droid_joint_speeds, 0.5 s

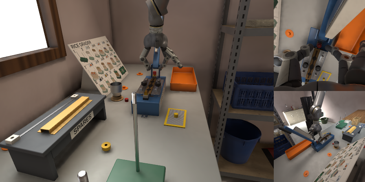R joints 10 48 -46 97 26 49 89, 488 -453 131, 3 -20 -98, -99 -12 0, 38, tips 0 -32 176, 30 124 157, 0 30 178, -30 125 157. Torso joints 786. Base. Camera 482 397 356, 11 -91 -39, -99 -11 -4

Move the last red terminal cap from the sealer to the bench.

[0.03, 0.04, 0.04, 0.01, 0.06, -0.07, -0.01, 0.82, 0.000, 0.011, 0.000, 0.000, 0.000, 0.000, 0.000, -0.009, 0.000, 0.000, 0.000, 0.000, 0.000, 0.000, 0.000, 0.000]
